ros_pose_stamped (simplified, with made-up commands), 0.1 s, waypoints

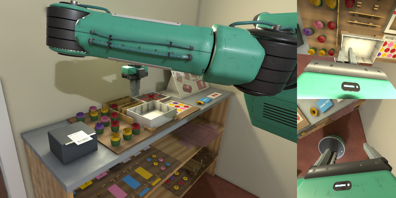R 412 -406 1074, 0 0 -100, 0 -100 0, 110. L 564 249 942, -1 -1 -100, 19 -98 0, 12. Base. Camera -106 654 1195, 77 -55 -33, -57 -82 4
right_pose: {position: {x: 0.4121, y: -0.4058, z: 1.0737}, orientation: {x: -1.000, y: 0.000, z: 0.001, w: 0.001}}
right_gripper: {position: 0.1100}
left_pose: {position: {x: 0.5637, y: 0.2492, z: 0.9423}, orientation: {x: 0.996, y: 0.094, z: -0.003, w: 0.003}}
left_gripper: {position: 0.0123}
base: {forward: 0.0000, left: 0.0000, turn_left: 0.000}

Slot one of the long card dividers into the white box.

right_pose: {position: {x: 0.4121, y: -0.4061, z: 1.0737}, orientation: {x: -1.000, y: 0.000, z: 0.001, w: 0.000}}
left_pose: {position: {x: 0.5664, y: 0.2853, z: 0.9080}, orientation: {x: 0.997, y: 0.073, z: -0.001, w: 0.001}}
base: {forward: -0.0002, left: 0.0004, turn_left: 0.000}
